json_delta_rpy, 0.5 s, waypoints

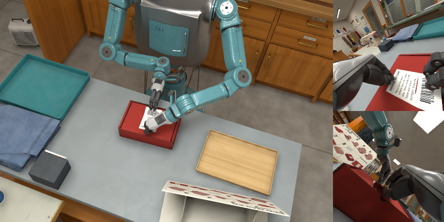R 469 45 91, 77 5 -64, 64 4 77, 13, tips 16 42 123, 21 70 123, 4 70 123. L 581 57 87, -8 -32 -94, -78 61 -14, 0, tips 12 -56 119, 20 -47 123, 5 -42 118. Base. Camera 1305 332 1337, -55 -15 -82, -31 95 3

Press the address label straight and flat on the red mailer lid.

{"right": {"position": {"x": -12.7, "y": -0.3, "z": -0.4}, "rotation": {"roll": 0.0, "pitch": 0.1, "yaw": 0.0}, "thumb": {"thumb_x": -0.8, "thumb_y": 1.1, "thumb_z": -0.6}, "index": {"index_x": 0.0, "index_y": 1.0, "index_z": 1.0}, "middle": {"middle_x": 0.0, "middle_y": 1.0, "middle_z": 1.0}}, "left": {"position": {"x": -0.5, "y": 2.5, "z": -16.6}, "rotation": {"roll": 0.2, "pitch": 0.6, "yaw": -0.1}, "thumb": {"thumb_x": 6.3, "thumb_y": -14.8, "thumb_z": -7.8}, "index": {"index_x": -0.5, "index_y": 11.1, "index_z": -6.4}, "middle": {"middle_x": 0.3, "middle_y": 1.1, "middle_z": 1.9}}}
